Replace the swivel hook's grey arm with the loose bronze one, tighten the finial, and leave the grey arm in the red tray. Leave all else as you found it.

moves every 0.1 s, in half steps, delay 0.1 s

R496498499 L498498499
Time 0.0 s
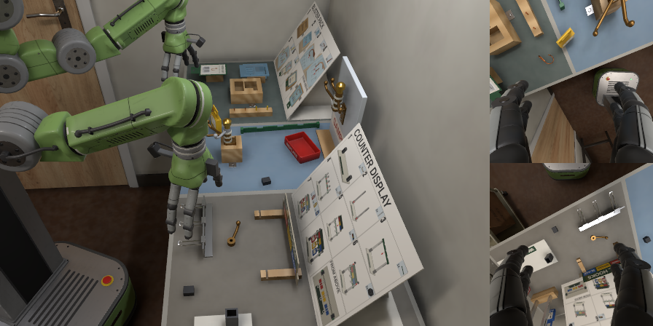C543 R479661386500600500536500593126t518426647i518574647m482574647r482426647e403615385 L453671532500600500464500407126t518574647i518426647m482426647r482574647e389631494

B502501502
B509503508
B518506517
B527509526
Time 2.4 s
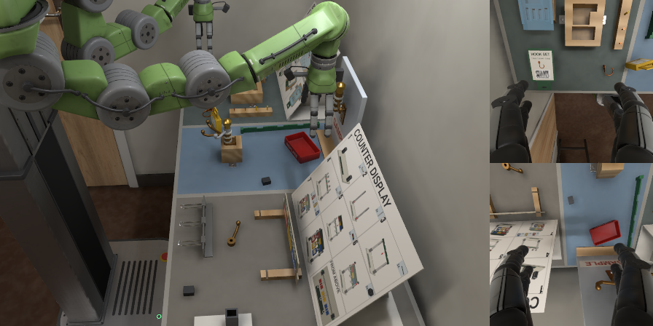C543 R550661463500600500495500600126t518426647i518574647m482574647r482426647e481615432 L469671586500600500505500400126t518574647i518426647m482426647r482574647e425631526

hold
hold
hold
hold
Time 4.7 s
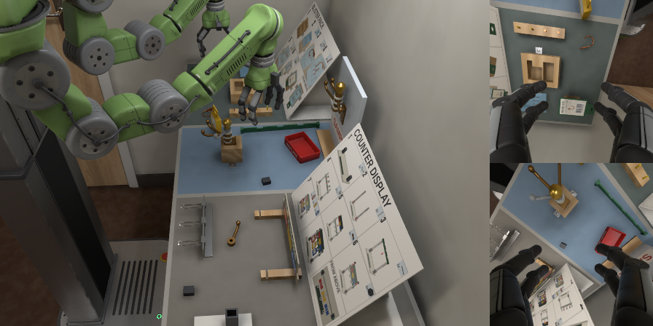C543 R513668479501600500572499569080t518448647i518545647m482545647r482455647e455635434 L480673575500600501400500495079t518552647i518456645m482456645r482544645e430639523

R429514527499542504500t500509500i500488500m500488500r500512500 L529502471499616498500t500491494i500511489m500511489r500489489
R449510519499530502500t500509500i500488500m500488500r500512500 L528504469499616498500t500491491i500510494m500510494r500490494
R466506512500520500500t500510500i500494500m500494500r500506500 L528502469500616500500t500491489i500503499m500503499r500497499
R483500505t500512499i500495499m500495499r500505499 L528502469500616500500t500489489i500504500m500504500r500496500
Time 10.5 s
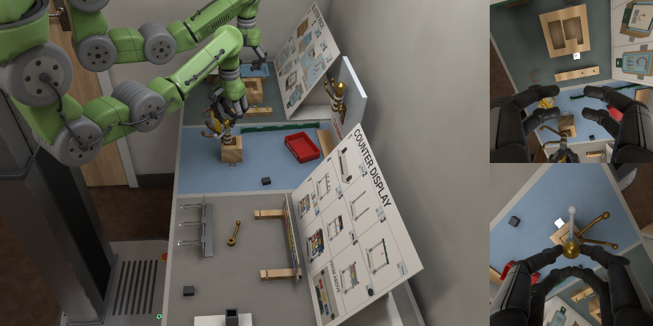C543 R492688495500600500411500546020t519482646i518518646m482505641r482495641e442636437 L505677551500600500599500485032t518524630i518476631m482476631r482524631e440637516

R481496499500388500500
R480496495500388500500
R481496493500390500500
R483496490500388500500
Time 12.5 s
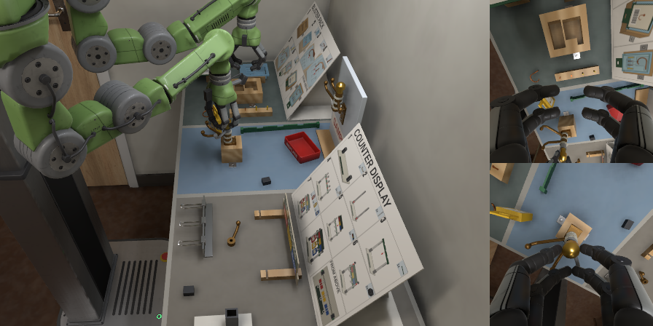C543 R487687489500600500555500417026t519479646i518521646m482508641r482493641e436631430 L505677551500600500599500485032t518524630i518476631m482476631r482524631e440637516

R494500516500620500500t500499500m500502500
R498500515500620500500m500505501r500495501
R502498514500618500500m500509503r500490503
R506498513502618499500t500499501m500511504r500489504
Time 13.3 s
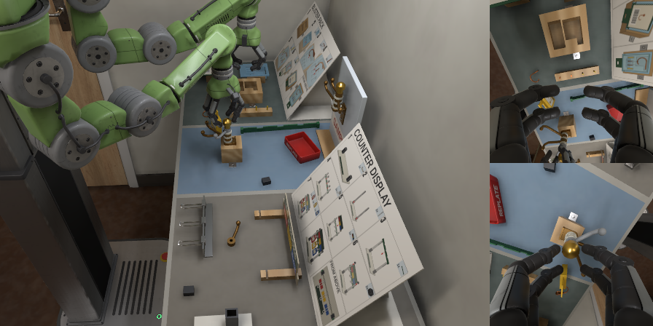C543 R489687495500600500408500462031t519476647i518523647m482522646r482478646e440639436 L505677551500600500599500485032t518524630i518476631m482476631r482524631e440637516

R516500497500620500500
R517498495502620499500e514508504
R514498492502620499500
R513498486500618500500
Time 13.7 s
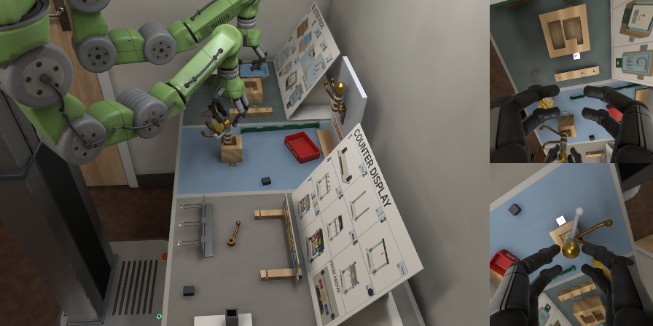C543 R493688495500600500412500547031t519476647i518523647m482523647r482477647e443641438 L505677551500600500599500485032t518524630i518476631m482476631r482524631e440637516

R510498485500618500500
R508498483500618500500
R503500480500620500500
R498498480500620500500
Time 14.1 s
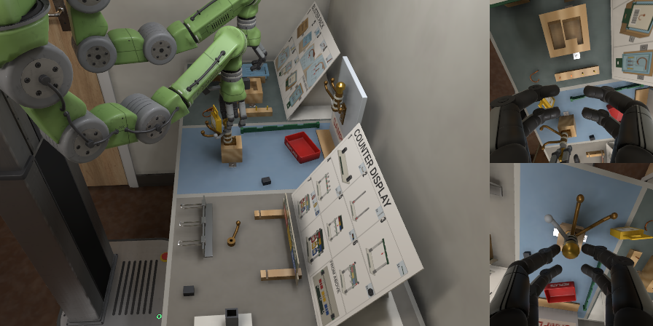C543 R495688492500600500480500598031t519476647i518523647m482523647r482477647e444645437 L505677551500600500599500485032t518524630i518476631m482476631r482524631e440637516

R494498479500618500500
R492498481500618500500e495512491
R489498482500620500500e492502488 Le502502501
R485498486500608500500
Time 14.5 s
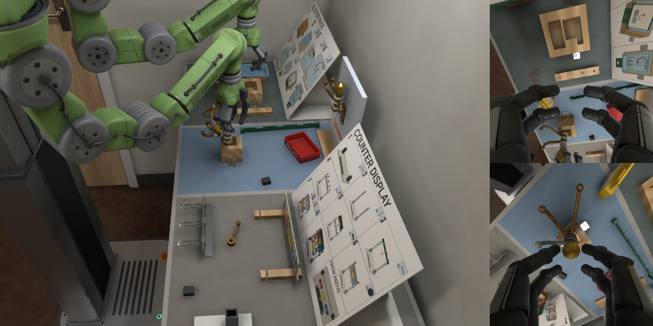C543 R494688488500600500563500577031t519476647i518523647m482523647r482477647e444649435 L505676551500600500599500485032t518524630i518476631m482476631r482524631e440637516

R487500491500586500500
R490500495500556500500
R495498497500524500500
hold
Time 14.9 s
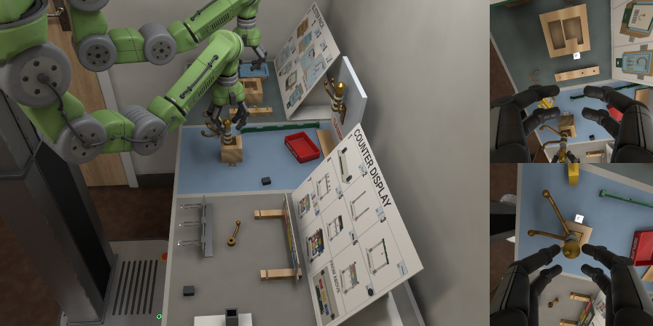C543 R492688487500600500595500533031t519476647i518523647m482523647r482477647e442651434 L505677551500600500599500485032t518524630i518476631m482476631r482524631e440638516

R499500498500500500500
hold
hold
R499498498500490500500t500506500i500495500m500494500r500506500
R499498498500484500500t500511500i500490500m500490500r500510500
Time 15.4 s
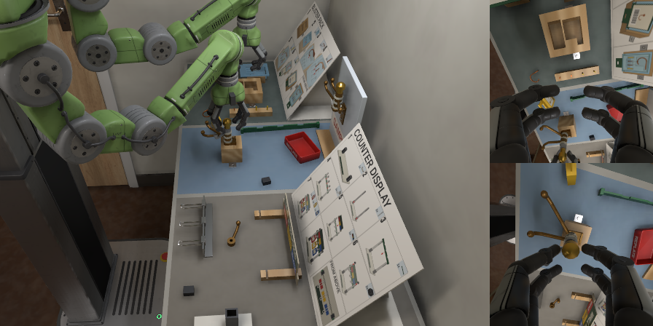C543 R492688487500600500594500533031t519476647i518523647m482523647r482477647e442651434 L505677551500600500599500485032t518524630i518476631m482476631r482524631e440638516

R499498498500488500500t500505498i500493498m500493498r500507498e499490498 Le502502501
Rt500510496i500486495m500487495r500513495
Rt500516492i500477489m500481490r500519490
R499498498502496499500t500517493i500476490m500483492r500517492
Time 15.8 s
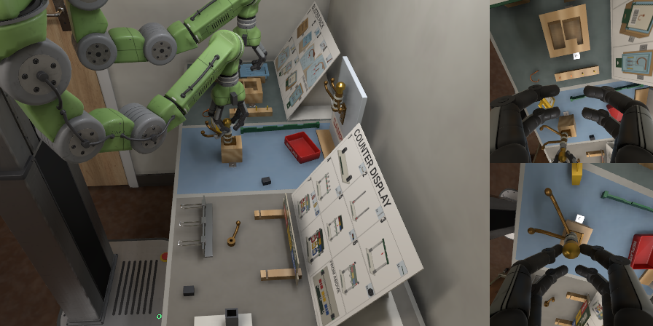C543 R492688487500600500592500540022t519481647i518519646m482511643r482489643e442649434 L505676551500600500599500485032t518524630i518476631m482476631r482524631e440638516

R499496498500482500500t500519493i500475490m500488495r500512495
R502496499500464500500
R506496505500428500500t500518493i500475489
R509496510500396500500i500474489
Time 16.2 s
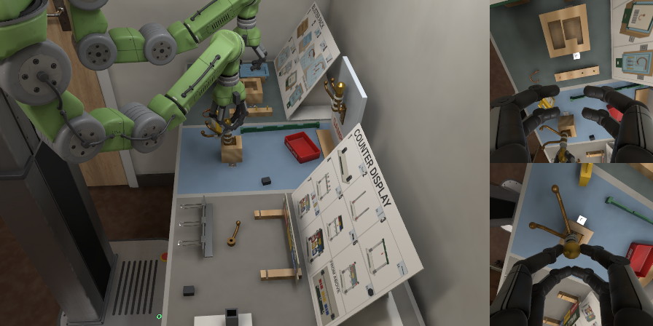C543 R493688487500600500582500557021t519482647i518519646m482506642r482494642e442649434 L505677551500600500599500485032t518524630i518476631m482476631r482524631e440638516

R508496514502382499500
R504496515502380499500
R501496516500380500500
R496496516500380500500
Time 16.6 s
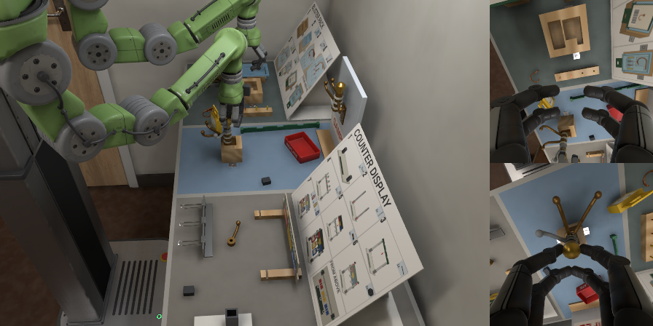C543 R495688491500600500510500599021t519482647i518519646m482506642r482494642e444645435 L505677551500600500599500485032t518524630i518476631m482476631r482524631e440638516

R492496515502380499500
R489496514502380499500
R484496511500380500500
R481498508500380500500
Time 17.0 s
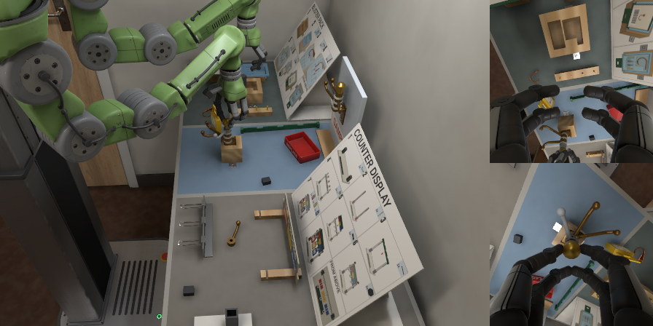C543 R494688494500600500429500571021t519482647i518519646m482506642r482494642e443641437 L505677551500600500599500485032t518524630i518476631m482476631r482524631e440638516

R480498504500378500500
R480496502500380500500
R480496495500380500500
R481496491500380500500
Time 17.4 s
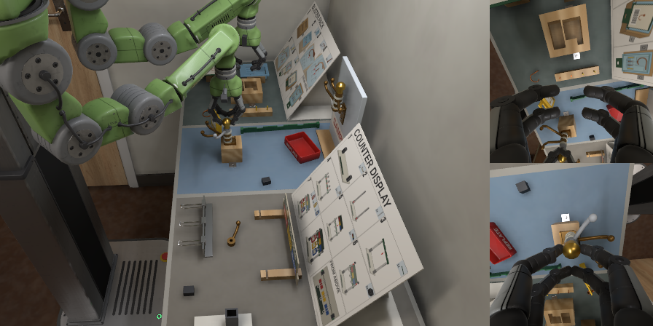C543 R490688496500600500401500490021t519482647i518519646m482506642r482494642e441638437 L505677551500600500599500485032t518524630i518476631m482476631r482524631e440638516

R482498489500380500500
R483498486500380500500
R487496483500378500500
R491496482500378500500
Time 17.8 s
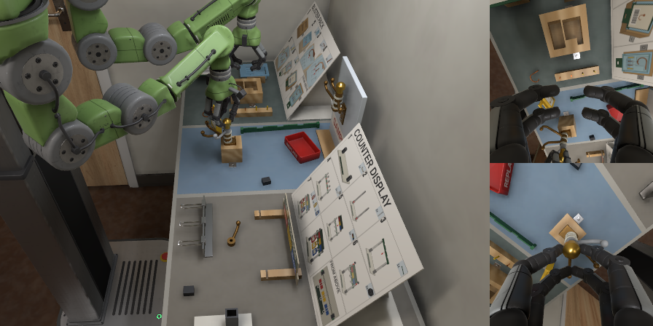C543 R487688493500600500446500416020t519482647i518519646m482506642r482494642e438636434 L505677551500600500599500485032t518524630i518476631m482476631r482524631e440638516

R494496481500380500500
R498496480499380498500
R503498480499380498500
R505496482500384500500
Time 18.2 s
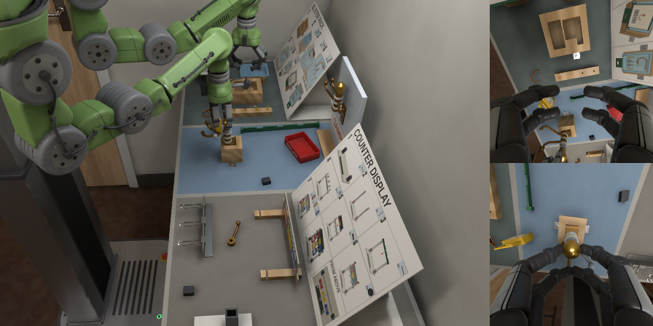C543 R486688489500600500542500409020t519482647i518519646m482506642r482494642e436632430 L505677551500600500599500485032t518524630i518476631m482476631r482524631e440638516

R506496486500404500500
R505496490500430500500t499513495i501480492m500492496r500508496
R503496495500464500500t500504499i500493498m500497499r500503499
R499498498500496500500t500499500i500501500m500501500r500499500
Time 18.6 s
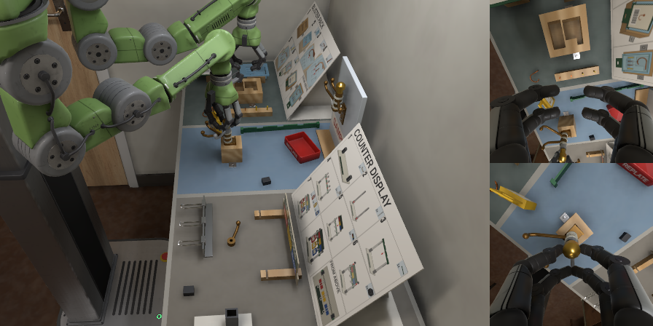C543 R488687487500600500581500442021t519482647i518519647m482506642r482494642e436629429 L505677551500600500599500485032t518524630i518476631m482476631r482524631e440638516

R494498500500524500500t500499500i500501500m500501500r500499500
R492498502500548500500t500499500i500502500m500502500r500498500
R490498507500580500500t500498500i500502500m500502500r500498500
R489500512500604500500t500495499i500505499m500508501r500492501
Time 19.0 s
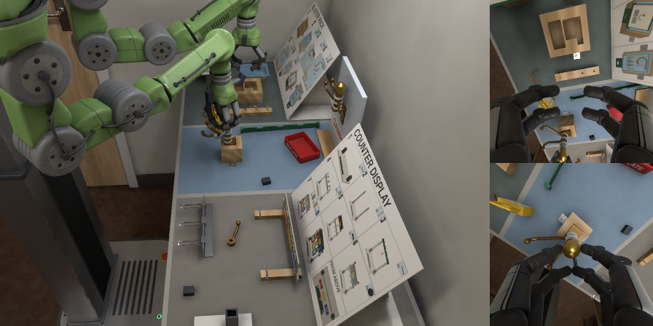C543 R487687488499600500565500424026t519480647i518522647m482508642r482492642e437630430 L505676551500600500599500485032t518524630i518476631m482476631r482524631e440638516

R492498515499616498500i500503500m500511503r500489503
R496498516499618498500t500498500i500501500m500512503r500488503
R498498515502618499500m500509502
R502500514502618499500m500506502r500494502
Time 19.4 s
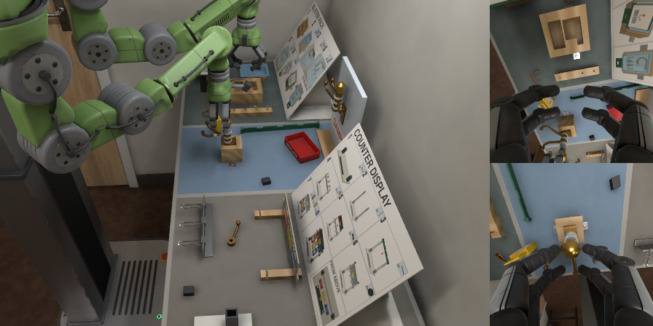C543 R486687492500600500486500401033t519475647i518525647m482519645r482481645e437634432 L505677551500600500599500485032t518524630i518476631m482476631r482524631e440638516

R506500513500618500500
R510498512500618500500
R513498509500618500500
R516498506502618499500
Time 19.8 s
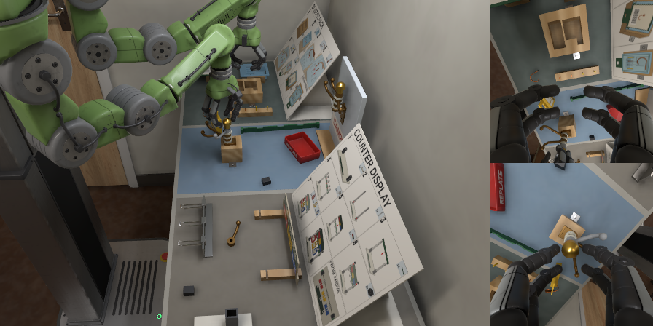C543 R488687495500600500415500447032t519476647i518524647m482524647r482477647e439637435 L505677551500600500599500485032t518524630i518476631m482476631r482524631e440638516

R515498502502618499500
R515498496500618500500
R514498492500618500500
R514498490500618500500
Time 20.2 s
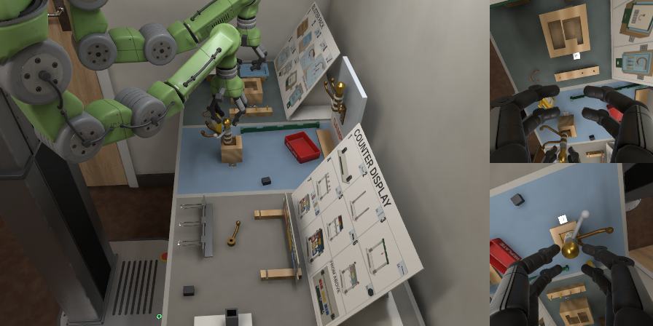C543 R492687495500600500405500532032t519476647i518524647m482524647r482477647e442641438 L505677551500600500599500485032t518524630i518476631m482476631r482524631e440638516

R513500486500618500500
R510500485500618500500
R505500482500618500500
R503498480502618499500
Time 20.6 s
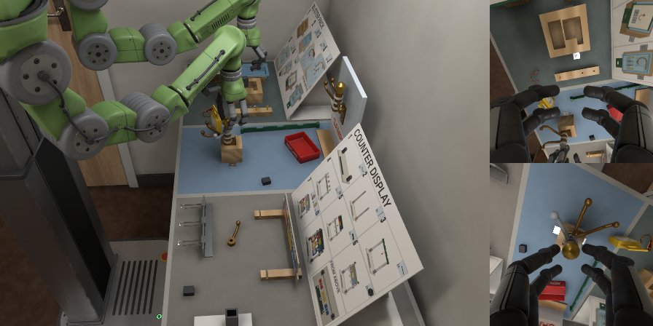C543 R494687493500600500464500593032t519476647i518524647m482524647r482477647e444644437 L505677551500600500599500485032t518524630i518476631m482476631r482524631e440638516

R498498480500618500500
R494498481500618500500
R491498482500618500500
R487500483500614500500
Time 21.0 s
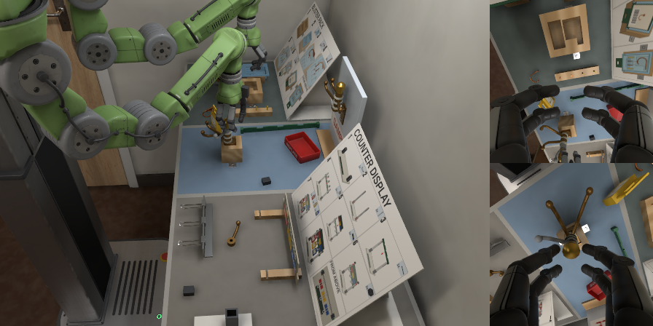C543 R494687489500600500548500588032t519476647i518524647m482524647r482477647e444648436 L505677551500600500599500485032t518524630i518476631m482476631r482524631e440638516

R488498487500596500500
R490498493500572500500
R493498496500538500500
R497498497500512500500
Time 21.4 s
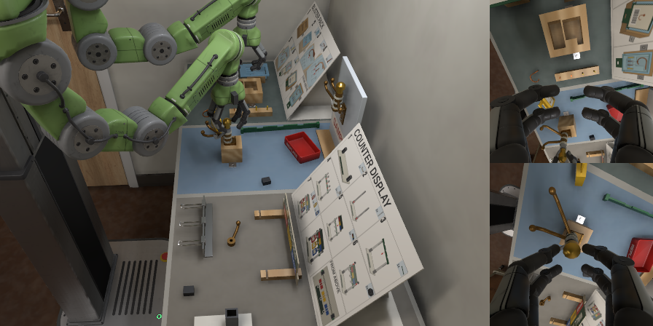C543 R492687487500600500591500542032t519476647i518524647m482524647r482477647e442652434 L505677551500600500599500485032t518524630i518476631m482476631r482524631e440638516

hold
hold
R498500499500502500500t500504500i500497500m500497500r500503500
Rt500509500i500491500m500491500r500509500
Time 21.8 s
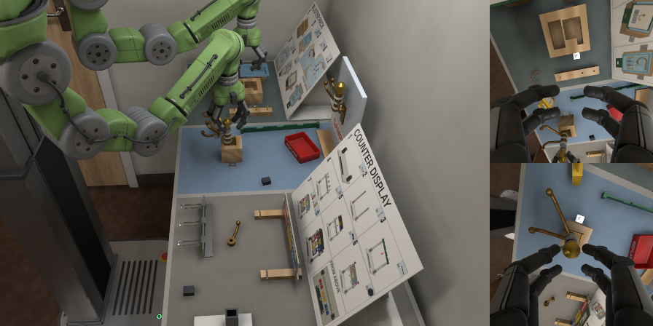C543 R492687487500600500592500540032t519476647i518524647m482524647r482477647e442652434 L505677551500600500599500485032t518524630i518476631m482476631r482524631e440638516

R499500498500502500500t500502499i500497499m500497499r500503499
Rt500507497i500489496m500489496r500511496
Rt500513494i500481492m500483492r500517492
R497498497500496500500t500518493i500476490m500478490r500522490
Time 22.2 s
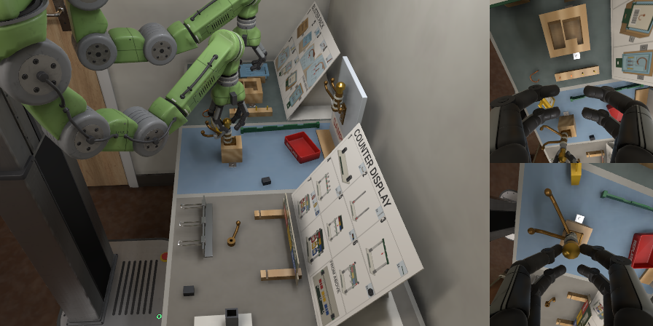C543 R492688487500600500592500538022t519481646i518519646m482514644r482486644e442652434 L505677551500600500599500485032t518524630i518476631m482476631r482524631e440638516

R499498498500484500500m500485494r500515494
R502498501500464500500t500517493i500476490
R507496504502428499500
R510496507502396499500
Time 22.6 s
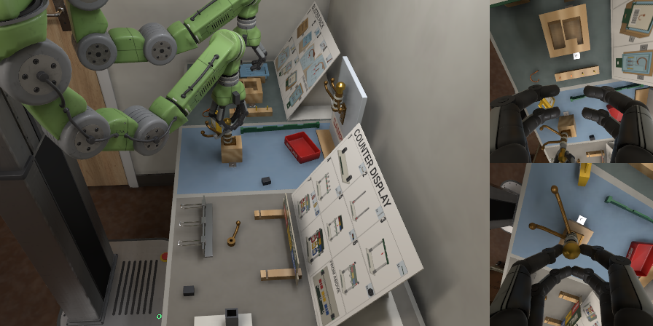C543 R493688487500600500583500556021t519482646i518519646m482506642r482494642e443651434 L505677551500600500599500485032t518524630i518476631m482476631r482524631e440638516

R508496512500382500500
R504496515500380500500
R501496516500380500500
R497496518502380499500
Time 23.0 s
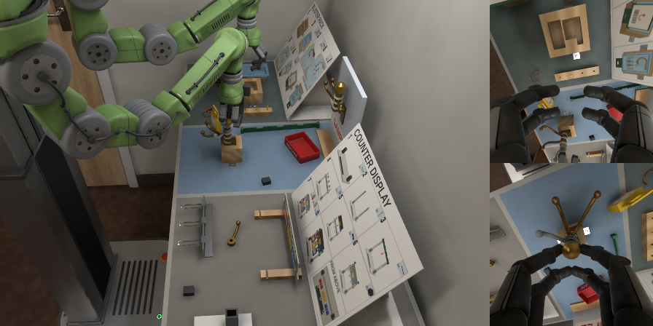C543 R495688490500600500512500599021t519482646i518519646m482506642r482494642e444648436 L505677551500600500599500485032t518524630i518476631m482476631r482524631e440638516

R492496517502380499500
R489496514502380499500
R484496511500380500500
R481498508499380498500
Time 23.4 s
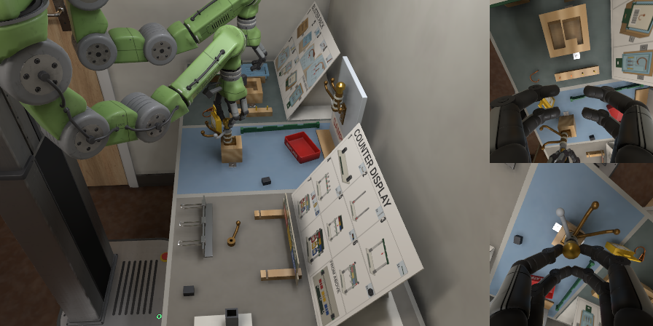C543 R494688494500600500430500572021t519482646i518519646m482506642r482494642e444644438 L505677551500600500599500485032t518524630i518476631m482476631r482524631e440638516

R481496506500380500500
R480496502500380500500
R480496497500380500500
R481498493500380500500
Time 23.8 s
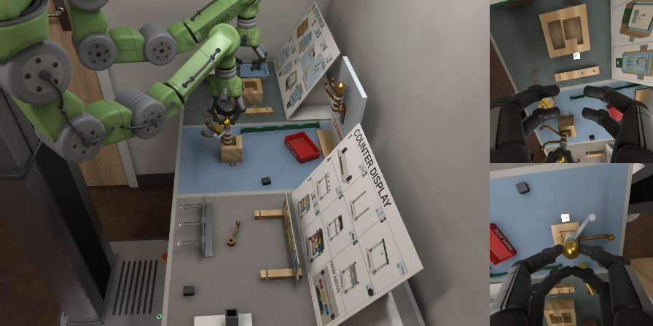C543 R490688496500600500400500491020t519482646i518519646m482506642r482494642e442642438 L505677551500600500599500485032t518524630i518476631m482476631r482524631e440638516

R482498489500380500500
R483496486500380500500
R487496483500380500500
R491498482500380500500
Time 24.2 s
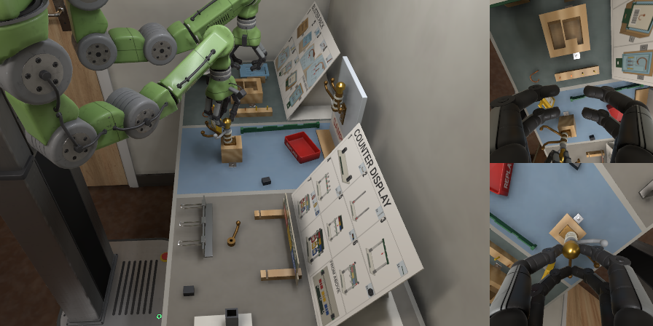C543 R487687494500600500444500417020t519482646i518519646m482506642r482494642e439639435 L505677551500600500599500485032t518524630i518476631m482476631r482524631e440638516

R494496481500380500500
R498496480500378500500
R503496480500378500500
R505498482499384498500
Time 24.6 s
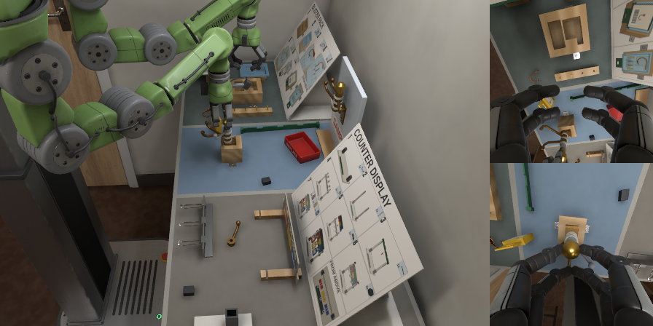C543 R486687489500600500541500409020t519482646i518519646m482506642r482494642e437635431 L505677551500600500599500485032t518524630i518476631m482476631r482524631e440638516

R506498486499406498500
R505496490500432500500t499513495i500482493m500492496r500508496
R503496495500464500500t500504499i500494498m500497499r500503499
R498498499502494499500t500499500i500501500m500501500r500499500
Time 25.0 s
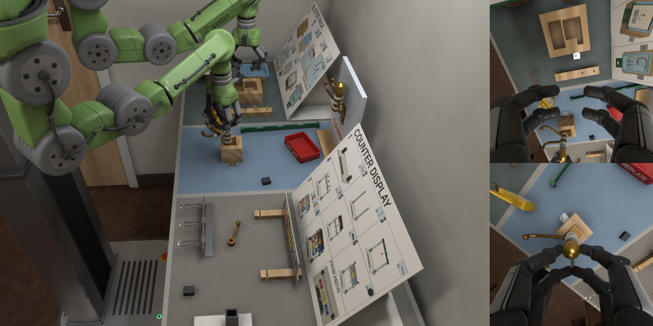C543 R488687488500600500580500440021t519482646i518519646m482506642r482494642e437633430 L505677551500600500599500485032t518524630i518476631m482476631r482524631e440638516

R494498502502524499500t500499500i500501500m500501500r500499500
R492498502500548500500t500498500i500501500m500502500r500498500
R490498507500580500500t500498500i500501500m500502500r500498500
R489498512500604500500t500497500i500503500m500503500r500497500
